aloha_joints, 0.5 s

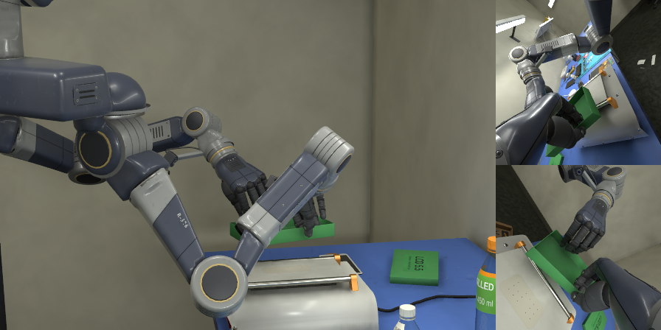R joints 80 46 -42 97 84 -101 -68, 420 -377 158, 30 3 -95, 45 88 17, 0, tips 15 40 124, 20 52 125, 4 53 125, -13 54 122, -27 50 109. L joints -13 69 -61 69 83 -64 -51, 395 -261 158, 15 -26 -95, 45 88 -17, 0, tips 15 -39 124, 21 -51 125, 4 -53 124, -13 -53 122, -28 -50 109. Torso joints 502. Camera -873 -1229 611, 78 60 -21, 61 -80 -1
[-0.230, 1.199, -1.071, 1.206, 1.440, -1.114, -0.888, 0.00, 0.015, -0.039, 0.124, 0.021, -0.051, 0.125, 0.004, -0.053, 0.124, -0.013, -0.053, 0.122, -0.028, -0.050, 0.109, 1.398, 0.803, -0.740, 1.700, 1.462, -1.764, -1.192, 0.00, 0.015, 0.040, 0.124, 0.020, 0.052, 0.125, 0.004, 0.053, 0.125, -0.013, 0.054, 0.122, -0.027, 0.050, 0.109, 0.502]

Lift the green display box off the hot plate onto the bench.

[-0.057, 1.155, -1.132, 1.416, 1.164, -1.046, -0.475, 0.00, 0.017, -0.055, 0.118, 0.020, -0.043, 0.122, 0.004, -0.051, 0.123, -0.012, -0.049, 0.120, -0.027, -0.050, 0.109, 1.068, 0.980, -0.789, 1.392, 1.567, -1.711, -1.381, 0.00, 0.017, 0.056, 0.118, 0.020, 0.046, 0.122, 0.004, 0.049, 0.123, -0.012, 0.050, 0.121, -0.027, 0.051, 0.109, 0.502]
